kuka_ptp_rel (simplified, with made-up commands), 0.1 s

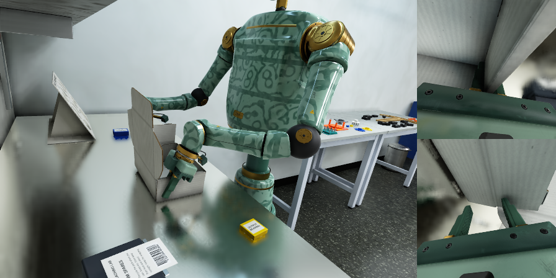R joints 15 23 -17 82 100 -72 28, 478 -144 1003, 33 79 -51, 1 54 84, 58. L joints 29 23 -56 89 40 -84 78, 476 127 939, 44 -2 -90, -1 100 -3, 9. Torso joints 529. Base. Camera 721 748 1353, -49 -81 -33, -87 49 10

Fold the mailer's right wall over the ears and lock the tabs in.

R: PTP_REL {A1 0.53, A2 -0.43, A3 -1.78, A4 1.24, A5 -4.13, A6 0.65, A7 2.94}
R: GRIP(58.1)
L: PTP_REL {A1 0.05, A2 -0.04, A3 0.00, A4 -0.15, A5 -0.01, A6 0.11, A7 -0.08}
L: GRIP(4.3)
